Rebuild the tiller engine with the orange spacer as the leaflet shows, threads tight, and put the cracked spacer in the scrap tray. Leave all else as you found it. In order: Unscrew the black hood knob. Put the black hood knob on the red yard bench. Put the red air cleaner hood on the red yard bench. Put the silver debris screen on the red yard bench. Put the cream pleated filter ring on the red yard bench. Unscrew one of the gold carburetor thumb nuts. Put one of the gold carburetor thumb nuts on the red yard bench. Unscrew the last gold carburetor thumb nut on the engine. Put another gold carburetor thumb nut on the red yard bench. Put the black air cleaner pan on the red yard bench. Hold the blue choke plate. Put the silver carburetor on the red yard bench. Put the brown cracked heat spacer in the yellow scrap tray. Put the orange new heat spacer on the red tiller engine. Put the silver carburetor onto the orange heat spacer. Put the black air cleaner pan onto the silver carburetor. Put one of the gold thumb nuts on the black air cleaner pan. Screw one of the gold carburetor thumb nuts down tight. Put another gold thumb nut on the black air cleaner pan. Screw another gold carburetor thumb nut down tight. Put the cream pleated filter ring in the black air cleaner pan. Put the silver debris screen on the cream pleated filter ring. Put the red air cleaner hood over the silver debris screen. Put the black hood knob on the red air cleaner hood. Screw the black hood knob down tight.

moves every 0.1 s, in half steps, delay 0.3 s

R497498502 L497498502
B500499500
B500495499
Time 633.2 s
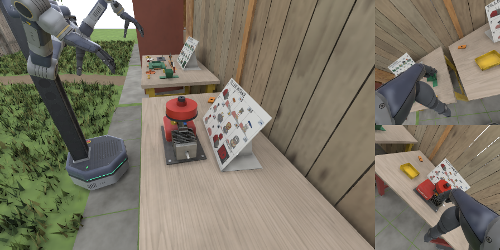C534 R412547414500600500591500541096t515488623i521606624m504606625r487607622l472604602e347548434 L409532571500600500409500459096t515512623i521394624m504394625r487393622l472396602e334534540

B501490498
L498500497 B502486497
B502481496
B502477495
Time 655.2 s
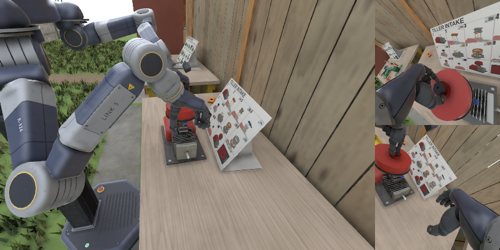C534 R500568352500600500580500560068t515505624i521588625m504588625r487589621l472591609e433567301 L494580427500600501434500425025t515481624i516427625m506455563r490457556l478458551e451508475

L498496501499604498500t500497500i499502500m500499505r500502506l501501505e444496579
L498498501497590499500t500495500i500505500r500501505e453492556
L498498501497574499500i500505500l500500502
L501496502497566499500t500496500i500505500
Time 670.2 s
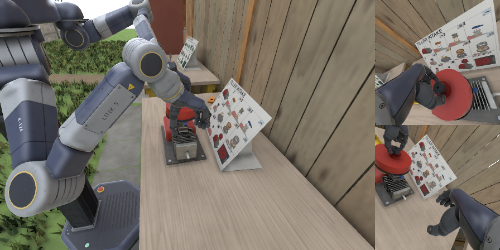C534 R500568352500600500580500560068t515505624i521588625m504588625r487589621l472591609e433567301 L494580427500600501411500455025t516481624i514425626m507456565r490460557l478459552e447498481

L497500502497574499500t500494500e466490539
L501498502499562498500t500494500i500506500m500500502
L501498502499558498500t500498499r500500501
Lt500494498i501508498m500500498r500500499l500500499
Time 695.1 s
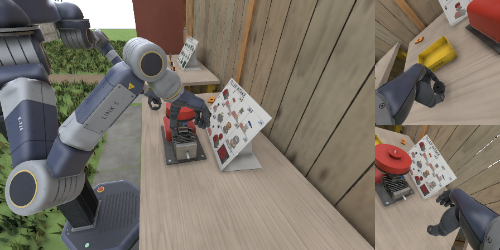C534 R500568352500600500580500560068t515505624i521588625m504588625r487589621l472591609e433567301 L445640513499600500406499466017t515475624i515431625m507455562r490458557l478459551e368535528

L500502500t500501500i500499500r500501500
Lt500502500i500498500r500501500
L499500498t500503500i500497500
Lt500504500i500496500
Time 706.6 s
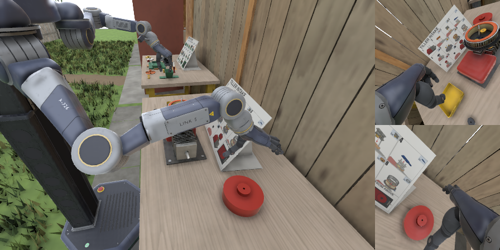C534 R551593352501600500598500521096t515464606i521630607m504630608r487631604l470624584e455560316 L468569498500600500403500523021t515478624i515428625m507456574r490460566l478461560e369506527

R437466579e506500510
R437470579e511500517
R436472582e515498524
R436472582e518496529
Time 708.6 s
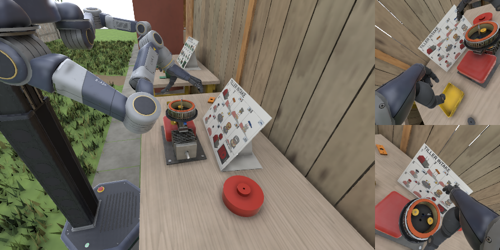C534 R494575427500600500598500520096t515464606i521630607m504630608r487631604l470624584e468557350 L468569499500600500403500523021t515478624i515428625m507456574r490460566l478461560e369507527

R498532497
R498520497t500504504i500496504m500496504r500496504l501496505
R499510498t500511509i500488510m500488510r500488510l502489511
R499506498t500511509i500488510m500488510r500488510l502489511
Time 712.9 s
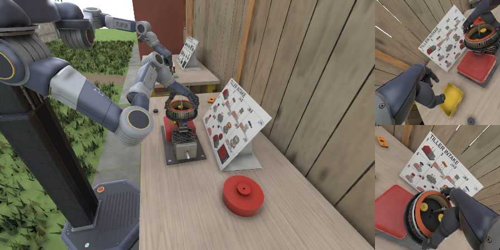C534 R494591427500600500598500521096t517476617i521621616m504619618r487614618l473606601e462565347 L468569498500600500403500523021t515478624i515428625m507456574r490460566l478461560e369506527

Rt497508503m501492503
Rt497509503i499484507
hold
Rt497511504i499483507r500496502
hold
Rt497513504i499482507m501491502r501495502
hold
R499502498t497515505i499481507m501491502r501494502
R499492498
R499478498
R499456498
R498438497
R496428498t497515505i499481507m500490503r501493502
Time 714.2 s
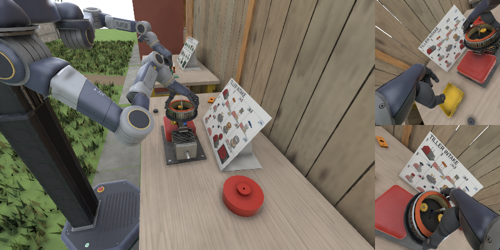C534 R494591427500600500598500521096t516476617i521619617m504618618r487613618l473606601e463565347 L468569498500600500403500523021t515478624i515428625m507456574r490460566l478461560e369507527

R498428497e524460515
R500436493e522462508
R499448487
R496464464
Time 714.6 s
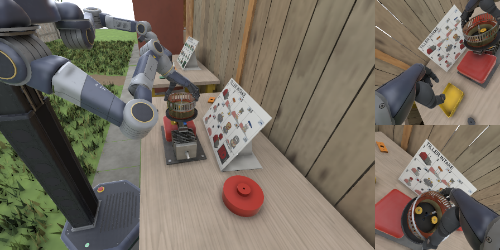C534 R494579427500600500598500521096t515476617i521619617m504618619r488613618l473606601e466560350 L468569499500600500403500523021t515478624i515428625m507456574r490460566l478461560e369506527

R495478441500502500500
R495490418500504500500
R494502402500504500500e476524422
R493518397500506500500t496514504e464532414
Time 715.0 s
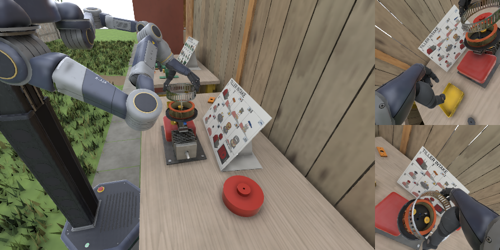C534 R494568424500600500598500521096t515475617i521619617m504618619r488612619l473606601e469555349 L468569499500600500403500523021t515478624i515428625m507456574r490460566l478461560e369506527

R493534400500506500500e448542415
R493548404500506500500e434548419
R493556407498508501500e421550425
R493560412498508501500e408550435
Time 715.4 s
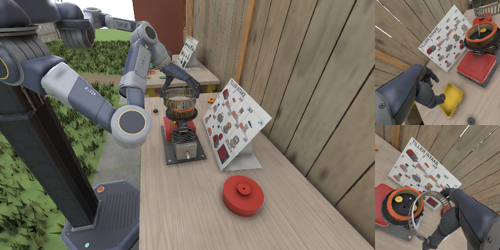C534 R493568404501600500599499517096t515476617i521619617m504618619r488612618l473607601e464560333 L468569498500600500403500523021t515478624i515428625m507456574r490460566l478461560e369506527

R493562414500508500500e399548443
R493564414500508500500e391546453
R494564413500510500500t496512504i498480507m501490502r501492503e387540465
R494564413500510500500e387530475
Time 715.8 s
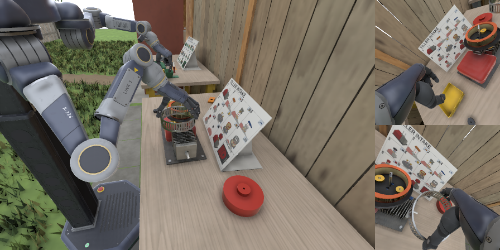C534 R492580384500600500599500512096t515476617i521619617m504618619r488612618l473607601e446571317 L468568498500600500403500523021t515478624i515428625m507456574r490460566l478461560e369506527

R494564413500508500500e389522483
R494564413500508500500e397512488
R494564413500510500500e408502490
R494564413498510501500e420492487
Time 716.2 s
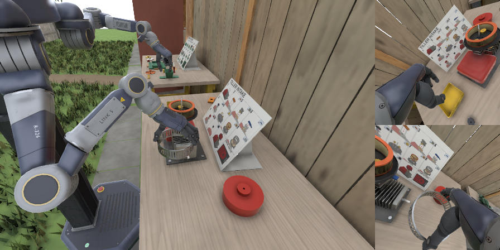C534 R490595365500600500600500505096t515475617i521619617m504617619r487612619l473607600e420580308 L468568498500600500403500523021t515478624i515428625m507456574r490460566l478461560e369507527

R494564413500508500500e438470466
R494564413500508500500e455444441
R493564414500508500500e471432436
R494562416500506500500e484428439
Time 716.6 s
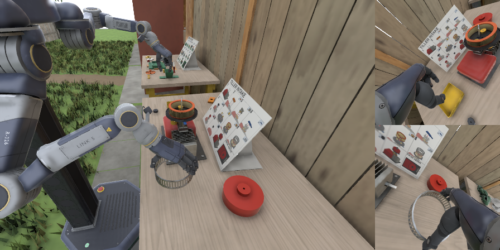C534 R489609346500600500600500499096t515475617i521619617m504617619r487612619l473607600e399581306 L468568498500600500403500523021t515478624i515428625m507456574r490460566l478461560e369506527

R493560419500506500500e494434449
R495556429500506500500e498454468
R495552444e503468479
R496546460499502498500e511476484
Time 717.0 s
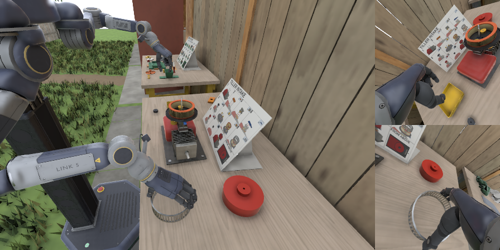C534 R488624328500600500600500494096t515475617i521619617m504617619r487612619l473607600e392567293 L468569498500600500403500523021t515478624i515428625m507456574r490460566l478461560e369507527

R497540473r501491503l499501499e516482487
R499530487e515492493
R500522496t496512504i499484506m501492502r501493502e512498497
R498512501t497505502i500493503m500497501r501497501l500502499
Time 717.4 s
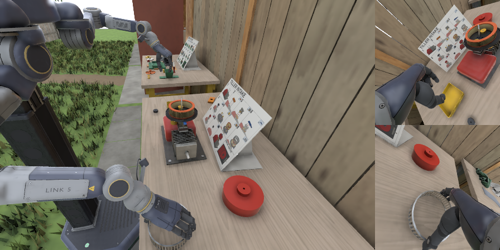C534 R487636315500600500600500491096t515475617i521619617m504617619r487612619l473608600e393559287 L468569498500600500403500523021t515478624i515428625m507456574r490460566l478461560e369507527

R497504499t500499500i500501500m500501500r500501500
Rt500498499i500502499m500502499r500502499l500503498
Rt502497498i500502498m500503498r500503498l500504497
Rt502496497i500503497m500503496r500503497l500504497
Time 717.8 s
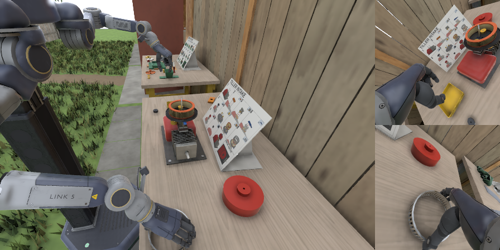C534 R487641313500600500600500491096t515475617i521619617m504618619r487612619l472606601e396557286 L468568498500600500403500523021t515478624i515428625m507456574r490460566l478461560e369507527

Rt499493493i500508492m500509492r500512490l500510491
Rt497492490i500509491m500509492r500515488l498513487
Rt498495493i500505494
R498498501t500498497i500501498r500505495
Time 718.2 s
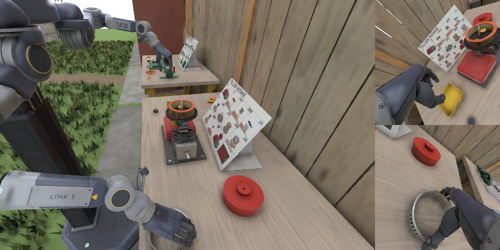C534 R487642313500600500600500491096t517471614i521623614m504621616r487616617l473610598e396558286 L468569498500600500403500523021t515478624i515428625m507456574r490460566l478461560e369507527

R499498503l499504496
Rl499504496
Ri500500501l499504495
hold
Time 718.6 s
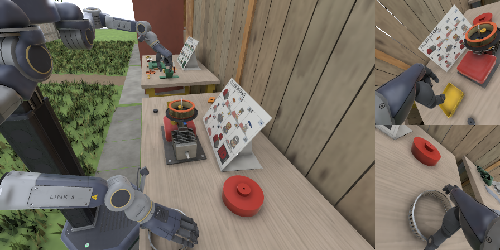C534 R487642313500600500600500491096t515463605i522630606m504630609r487630605l471620589e395558286 L468568498500600500403500523021t515478624i515428625m507456574r490460566l478461560e369507527

hold
R498486501
R498472501
R498458501
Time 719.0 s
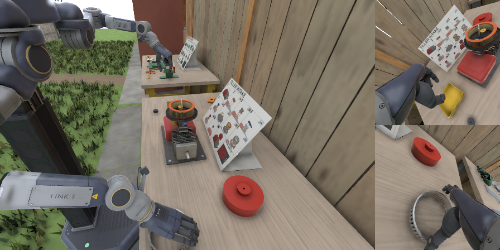C534 R487641313500600500600500491096t515463606i521630607m504630608r487631604l470624584e395558286 L468568498500600500403500523021t515478624i515428625m507456574r490460566l478461560e369507527

R499446506t500503503i500497502m500497502r500497503l501498503
R498440523t500505504m500498501
R500440545500498500500t500503503m500498502e513482491
R503438564500496500500t500504503i500497502m500499501e526492495
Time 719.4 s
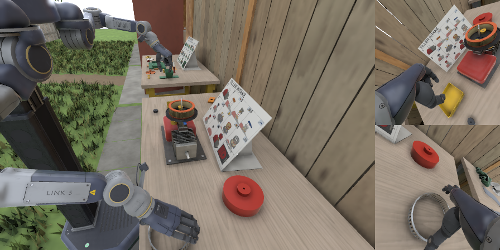C534 R488636314500600500600500491096t515463606i521630607m504630608r487631604l469625583e395555285 L468568498500600500403500523021t515478624i515428625m507456574r490460566l478461560e369507527

R505436578500494500500t500499500i500500501e535500499
R502436584501494502500t500503503i500498502m500498501
R503436586501494502500t500498499i500501500m500500501
R503436586500492500500i500501499
